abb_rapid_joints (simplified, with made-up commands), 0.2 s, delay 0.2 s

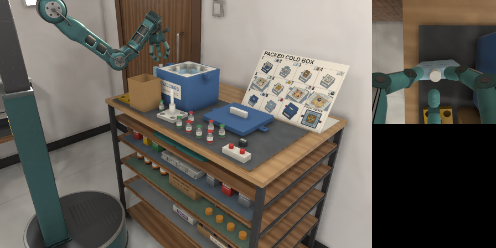R joints 3 40 98 46 -102 128, 610 67 1063, 26 11 -96, -32 -93 -19, 34, tips 0 -26 153, 22 13 153, -22 13 152. Torso joints 705. Base. Camera -172 -1360 1438, 50 75 -44, 83 -56 0
MoveAbsJ [3.0,40.2,97.6,45.6,-102.0,127.5], v10, fine, tool0;
g_MoveTo 34.3;
Set_thumb [0.0,-25.8,152.6];
Set_index [22.0,12.7,152.6];
Set_middle [-21.8,12.6,152.4];
Set_torso [705.1];
Set_base [0.0,0.0,0.0];

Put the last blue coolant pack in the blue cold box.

MoveAbsJ [2.6,43.0,93.2,47.1,-108.0,121.6], v100, fine, tool0;
g_MoveTo 35.3;
Set_thumb [0.0,-26.2,153.1];
Set_index [22.6,13.3,152.8];
Set_middle [-22.5,13.3,152.8];
